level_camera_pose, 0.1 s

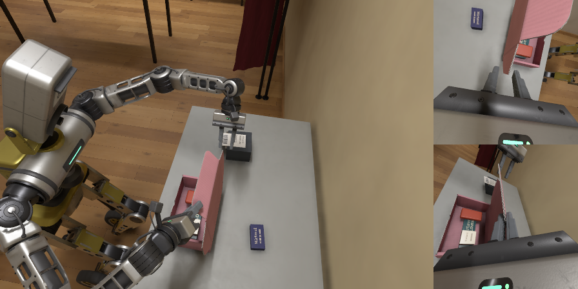R -34 699 351, 49 36 79, 71 -69 -12, 5. L 59 737 615, -8 88 -46, -99 0 17, 30. Base. Camera 977, 3 77 64, 100 -3 0
R491675338549536579571431488005 L515684404492588454401500517030 B500500500

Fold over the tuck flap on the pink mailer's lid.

R490677338555530578558419490007
